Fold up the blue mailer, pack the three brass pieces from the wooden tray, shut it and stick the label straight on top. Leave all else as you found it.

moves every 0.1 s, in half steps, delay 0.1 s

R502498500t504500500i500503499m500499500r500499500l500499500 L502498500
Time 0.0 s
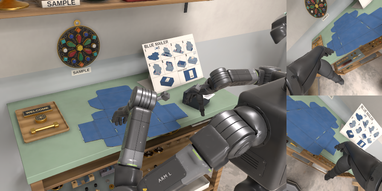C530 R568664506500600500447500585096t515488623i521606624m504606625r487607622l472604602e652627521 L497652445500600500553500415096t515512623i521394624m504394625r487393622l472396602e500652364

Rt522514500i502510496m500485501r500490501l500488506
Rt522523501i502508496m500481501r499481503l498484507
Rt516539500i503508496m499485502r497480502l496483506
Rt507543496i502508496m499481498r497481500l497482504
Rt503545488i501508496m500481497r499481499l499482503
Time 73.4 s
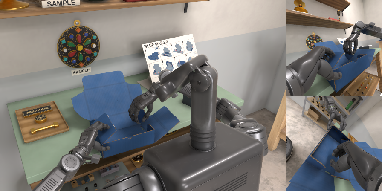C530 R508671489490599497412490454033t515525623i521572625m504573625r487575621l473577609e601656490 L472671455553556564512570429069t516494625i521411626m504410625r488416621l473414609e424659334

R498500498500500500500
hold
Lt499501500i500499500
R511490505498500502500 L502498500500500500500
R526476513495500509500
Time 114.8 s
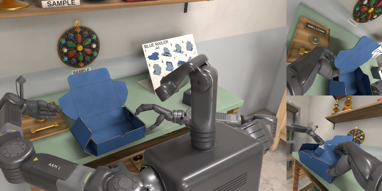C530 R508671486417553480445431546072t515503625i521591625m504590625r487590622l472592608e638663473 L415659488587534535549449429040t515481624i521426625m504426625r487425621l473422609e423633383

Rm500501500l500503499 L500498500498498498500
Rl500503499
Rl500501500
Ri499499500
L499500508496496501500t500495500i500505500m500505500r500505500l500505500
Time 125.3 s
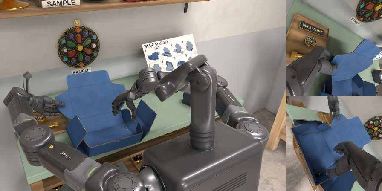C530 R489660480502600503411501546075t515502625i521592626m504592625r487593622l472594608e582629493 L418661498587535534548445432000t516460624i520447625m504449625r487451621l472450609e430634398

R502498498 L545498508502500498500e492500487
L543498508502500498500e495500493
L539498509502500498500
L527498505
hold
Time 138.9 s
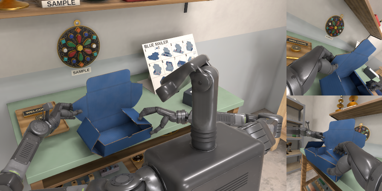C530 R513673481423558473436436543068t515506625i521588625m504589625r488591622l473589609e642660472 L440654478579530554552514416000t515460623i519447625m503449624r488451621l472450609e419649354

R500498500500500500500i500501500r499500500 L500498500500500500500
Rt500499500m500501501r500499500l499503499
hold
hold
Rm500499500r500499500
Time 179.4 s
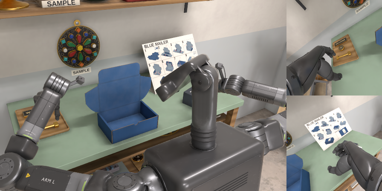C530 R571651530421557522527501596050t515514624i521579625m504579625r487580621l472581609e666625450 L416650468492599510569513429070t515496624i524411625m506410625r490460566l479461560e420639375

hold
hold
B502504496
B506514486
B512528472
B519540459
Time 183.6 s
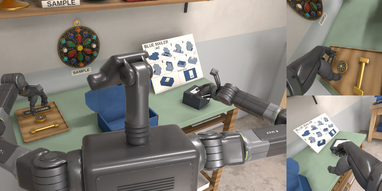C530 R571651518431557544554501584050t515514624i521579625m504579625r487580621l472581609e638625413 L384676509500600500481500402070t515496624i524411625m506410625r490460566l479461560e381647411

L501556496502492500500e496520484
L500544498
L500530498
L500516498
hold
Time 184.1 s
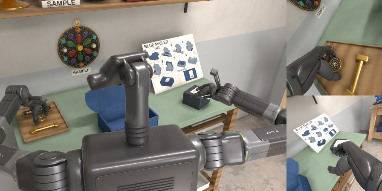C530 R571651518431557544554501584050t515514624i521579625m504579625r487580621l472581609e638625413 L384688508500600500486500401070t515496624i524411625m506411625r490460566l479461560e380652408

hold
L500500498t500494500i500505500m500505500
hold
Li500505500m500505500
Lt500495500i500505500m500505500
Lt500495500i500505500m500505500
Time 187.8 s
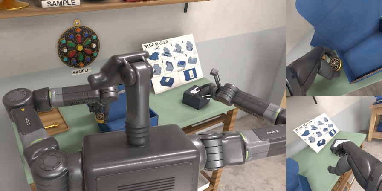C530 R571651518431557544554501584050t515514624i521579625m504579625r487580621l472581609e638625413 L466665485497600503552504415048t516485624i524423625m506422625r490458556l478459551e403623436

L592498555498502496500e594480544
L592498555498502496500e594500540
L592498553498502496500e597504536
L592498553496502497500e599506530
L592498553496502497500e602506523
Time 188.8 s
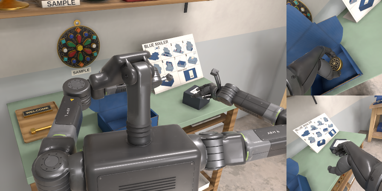C530 R571651518431557544554501584050t515514624i521579625m504579625r487580621l472581609e638625413 L507666509501600497550497414048t516485624i524423625m506422625r490458556l478459551e447619451

hold
hold
L500496498
L498510498
L496536501496500499500
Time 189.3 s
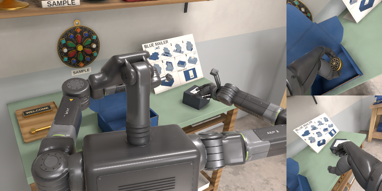C530 R571651518431557544554501584050t515514624i521579625m504579625r487580621l472581609e638625413 L506666509502600498550497413048t516485624i524423625m506422625r490458556l478459551e447619451

L496558499
L498566498496500499500
L499560496
L499556496
L501548494
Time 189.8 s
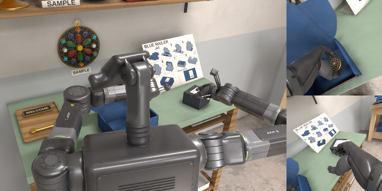C530 R571651518431557544554501584050t515514624i521579625m504579625r487580621l472581609e638625413 L506681509503600495550494414048t516485624i524423625m506422625r490458556l478459551e447627452

L499536496e502536500
L498520496e502530500
L498506498
hold
hold
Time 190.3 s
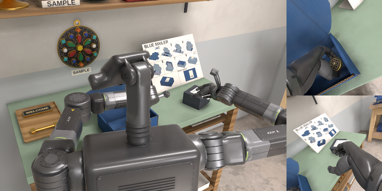C530 R571651518431557544554501584050t515514624i521579625m504579625r487580621l472581609e638625413 L506688509503600495550495414048t516485624i524423625m506422625r490458556l478459551e447634452

L500500498t501482497i499509499m500509498r500499500
Lt500494500i500503500m500503500r500499500
Lt500501500i500499500m500499500r500501500
Lt500501500i500499500r500501500
Lt500501500i500498500m500498500
L498500496498500498500t500501500i500497500m500497500
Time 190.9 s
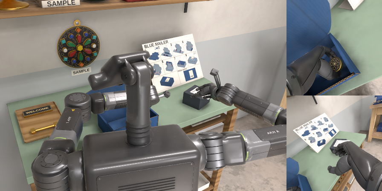C530 R571651518431557544554501584050t515514624i521579625m504579625r487580621l472581609e638625413 L506688509502600495550495414052t516488625i524421625m506421625r490458556l478459551e447634452

Lt500505500i500494500m500494500r500500501l500501501
Lt500506500i500490500m500490500r500502503l501503503
Li499490500m500490500r500501506l501502505
L498502498t500502500i499491500m500491500
L498496498r500500503l500500502
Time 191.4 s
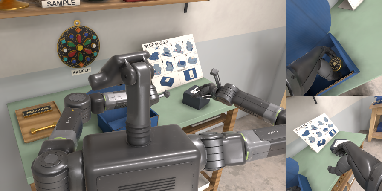C530 R571651518431557544554501584050t515514624i521579625m504579625r487580621l472581609e638625413 L506688508503600495550494414066t515494625i524413625m506413625r490460559l479461554e447634452

L498470498r500500502l500500502
L498440498500500500500i500499500r500500502
L498414498i500503500m500504501r500500502l501500502
L496410497502500502500i501504500m500505501r500500502e502448498
L478420487504500503500r500500502l500500502
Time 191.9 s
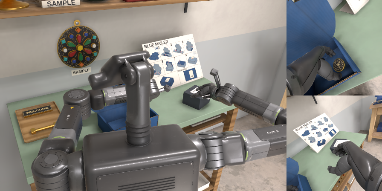C530 R571651518431557544554501584050t515514624i521579625m504579625r487580621l472581609e638625413 L506676509503600495550494414070t515494625i523410625m506409625r490460564l479461558e446627452

L456438475506500503500m500502500e457450492
L426462457506498503500i500501500l500500501e424456486
L406482444504498503500e402468478
L395496435504498503500e394486473
L395496435504498501500e397494467
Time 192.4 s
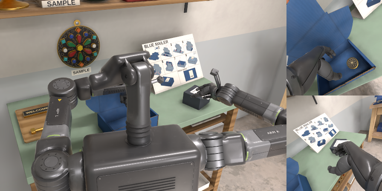C530 R571651518431557544554501584050t515514624i521579625m504579625r487580621l472581609e638625413 L494666502500600500551500414067t515494625i524413625m506412626r490459566l478461560e432618449

L395498435504498503500e400498460
L397496437502498504500e403498454
L397498437502498504500e402502446
L395498437502498502500e405502438
L392494443502498502500e406502427
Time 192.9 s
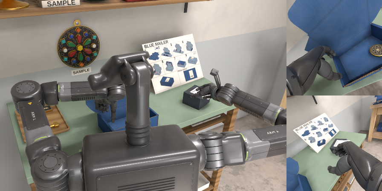C530 R571651518431557544554501584050t515514624i521579625m504579625r487580621l472581609e638625413 L468665486498600504552504415067t515494625i524413625m506412626r490459566l479461560e406618438

L389494454502498504500e409504419
L385494468e412510411
L385494483e419512406
L381496503e434512410
L386492525e450518424
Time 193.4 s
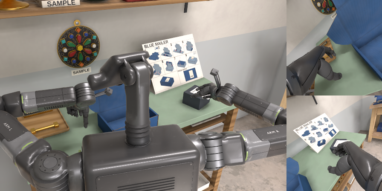C530 R571651518431557544554501584050t515514624i521579625m504579625r487580621l472581609e638625413 L437664476496600506553507415067t515494625i524413625m506412626r490459566l479461560e381620412

L391496548498500498500e467526448
L401500563e485520474
L407502577498500498500e495510493
L412498580
L412498582498502498500
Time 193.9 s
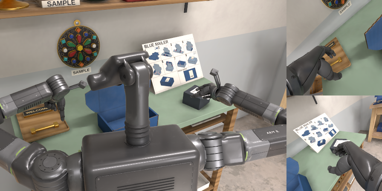C530 R571651518431557544554501584050t515514624i521579625m504579625r487580621l472581609e638625413 L412664490498600504553504415067t515494625i524413625m506412626r490459566l479461560e377624406

L414500580
L414500582498500498500
L412500582e523502539
L414498582500500498500e530498548
L415500579500502500500e537500556
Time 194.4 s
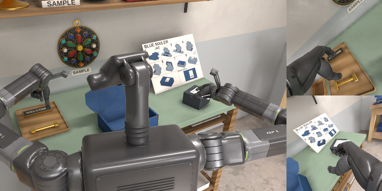C530 R571651518431557544554501584050t515514624i521579625m504579625r487580621l472581609e638625413 L392664509499600501552501415067t515494625i524413625m506412626r490459566l479461560e380625412

L423512575500502500500e544506563
L434526565500500500500
L459540540
L486542516
L500530502
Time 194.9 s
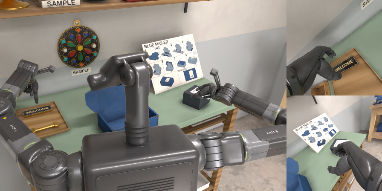C530 R571651518431557544554501584050t515514624i521579625m504579625r487580621l472581609e638625413 L373670525500600500552500414067t515494625i524413625m506412626r490459566l479461560e389628425

L502510500
L502500500500500500500
hold
hold
L500522498
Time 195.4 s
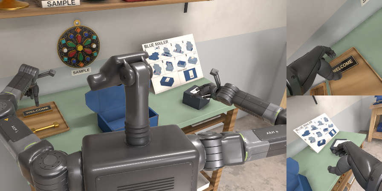C530 R571651518431557544554501584050t515514624i521579625m504579625r487580621l472581609e638625413 L374673526500600500552500414067t515494625i524413625m506412626r490459566l479461560e390629426

L498546498
L498562496
L498556498
L500544498
L500532498
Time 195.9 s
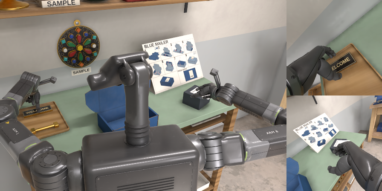C530 R571651518431557544554501584050t515514624i521579625m504579625r487580621l472581609e638625413 L373685526500600500552500414067t515494625i524413625m506412626r490459566l479461560e390635425

hold
L500504498
hold
hold
Lt500496500i500506500m500505500
hold
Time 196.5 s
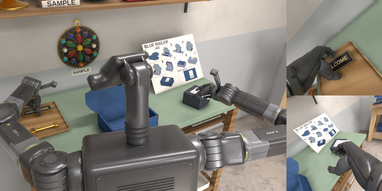C530 R571651518431557544554501584050t515514624i521579625m504579625r487580621l472581609e638625413 L373688526500600500552500414066t515494625i524413625m506413625r490459566l479461560e390636425

Lt500496500i500505500
Lt500496500i500505500m500505500
Li500505500m500505500
Lt500496500i500505500m500505500
Lt500496500i500505500m500505500
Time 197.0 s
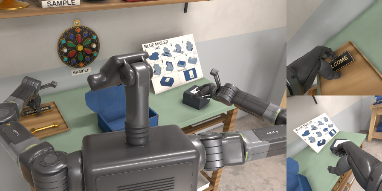C530 R571651518431557544554501584050t515514624i521579625m504579625r487580621l472581609e638625413 L374688526500600500552500414053t515489625i524423625m506420625r490459566l479461560e390636426

Lt500496500i500505500m500505500
Lt500496500i499500500m500505500
Lt499500500i500499500m500505500
Lm500505500
Lt500494500i500503500m500502500
Lt501483498i499508499m500506498r500500498l500499498
Lt502473495i499512498m500510497r500500497l501500497
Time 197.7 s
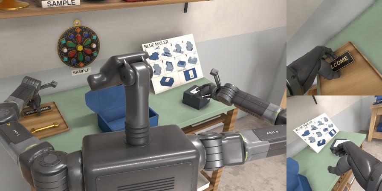C530 R571651518431557544554501584050t515514624i521579625m504579625r487580621l472581609e638625413 L374688526500600500552500414047t515488625i524425625m506426625r490459566l479461560e390636426

L499492496t502473494i499512497m500511496r500500497l501499497
L498476498t502472494i499515497m500514496r500500497l501499497
L498448498r500500497e500472500
L500416498r500500497l500500498e502458502
L509400489r500500497l500500498e497454494
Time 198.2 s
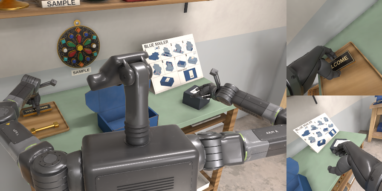C530 R570651518431557544554501584050t515514624i521579625m504579625r487580621l472581609e638625413 L373682526500600500552500414044t515485625i524426625m507426625r490459561l479460555e389632425

L521398479e490456485
L539418461r500499497l500499498e476464467
L563448439502500502500e461476451
L579476423e456488439
L586492416502500502500i498514497r500499499l500499499e463496446
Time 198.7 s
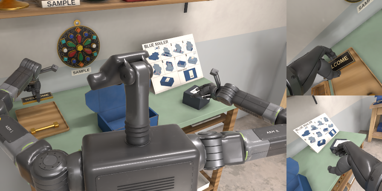C530 R571651518431557544554501584050t515514624i521579625m504579625r487580621l472581609e638625413 L383664517499600501552502414044t515486625i524426625m507426625r490459557l478459552e382624416

L588498416502498500500e470498452
L590496416502498500500e476494457
L590498416502500500500
L590498416502500502500
L588500416
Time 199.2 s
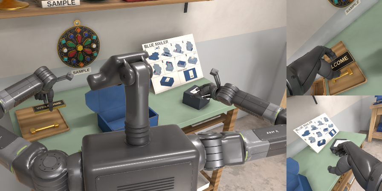C530 R571651518431557544554501584050t515514624i521579625m504579625r487580621l472581609e638625413 L405663497498600504552505415044t515486625i524426625m507426625r490458556l478458551e377624406

L588500418500500500500
L593498421502500500500e505490507
L600498431e516488528
L608500448e535482556
L617502471500500500500
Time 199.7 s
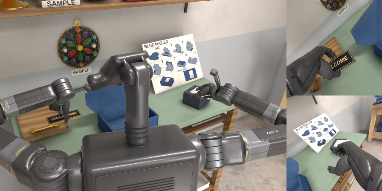C530 R570651518431557544554501584050t515514624i521579625m504579625r487580621l472581609e638625413 L425663480497600506553507415044t515486625i524426625m507426625r490458556l478458551e377622407

L616502495500496500500
L617504513498494500500e586486604
L611504530498488498500t503472494r499499499e601462596
L601502545498480498500e610444583
L594498554498474496500e618438569
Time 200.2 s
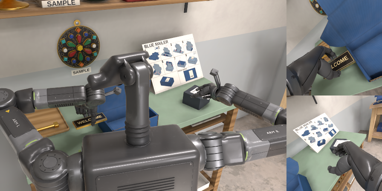C530 R571651518431557544554501584050t515514624i521579625m504579625r487580621l472581609e638625413 L456665481496600505558506419044t515486625i524426625m507426625r490457556l478458551e401614433

L588498559498472496500e623454561
L587498561499470496500e620482555
L587500563500468498500e624504551
L580500558498472498500e618514541
L571498551500476498500e605522531
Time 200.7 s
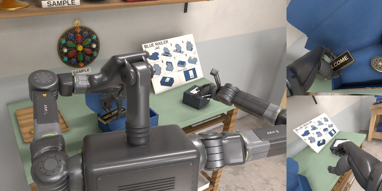C530 R571651518431557544554501584050t515514624i521579625m504579625r487580621l472581609e638625413 L477666495497600502575504434044t516486625i524426625m507426625r490457556l478458551e425609445

L549498534500482498500e573524519
L522498515
hold
hold
hold
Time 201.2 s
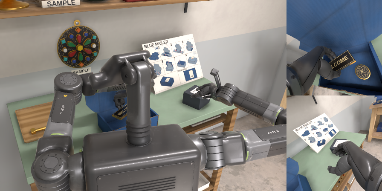C530 R571651518431557544554501584050t515514624i521579625m504579625r487580621l472581609e638625413 L488666502498600501583502444044t516486625i524426625m507426625r490457556l478458551e440613449

hold
hold
L494518501502500500500
L488542504502498502500
L487560506
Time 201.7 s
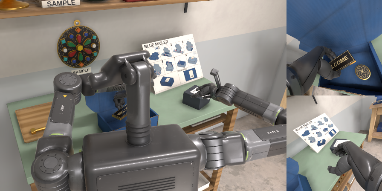C530 R571651518431557544554501584050t515514624i521579625m504579625r487580621l472581609e638625413 L487667503498600501583503444044t516486625i524426625m507426625r490457556l478458551e440614449

L491558505502500502500e501552510
L494558503e499556508
L496556501e501556506
L498544500e502544504
L500530498e504536503
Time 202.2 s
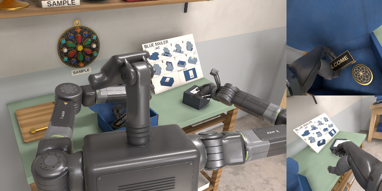C530 R571651518431557544554501584050t515514624i521579625m504579625r487580621l472581609e638625413 L485683504496600502583504444044t516486625i524426625m507426625r490457556l478458551e439626451

L502518500
L504510501
hold
L502500498
hold
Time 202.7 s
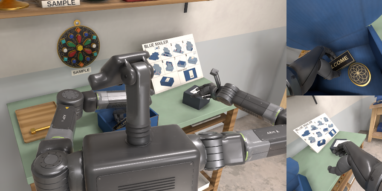C530 R571651518431557544554501584050t515514624i521579625m504579625r487580621l472581609e638625413 L486688505497600503583504444044t516486625i524426625m507426625r490457556l478458551e440631451

hold
hold
hold
L498496498
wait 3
L500498498t501481497i499509498m499509497
Lt500496500i500502500m500502500
Lt500501500i500499500m500499500
Lt500501500i500499500m500499500
